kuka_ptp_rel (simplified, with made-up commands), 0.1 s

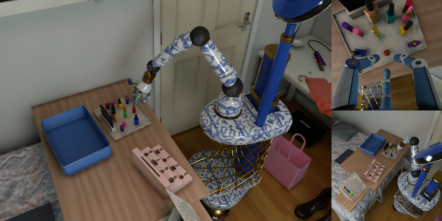R joints 32 31 1 109 28 22 69, 533 -238 100, 39 -3 -92, -54 -82 -20, 38, tips 0 -27 146, 23 13 146, -23 14 146. Torso joints 523. Base. Camera 796 1110 1326, -22 -69 -69, -95 30 2

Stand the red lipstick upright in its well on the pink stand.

PTP_REL {A1 0.04, A2 0.36, A3 0.11, A4 -0.13, A5 0.08, A6 -0.23, A7 -0.09}
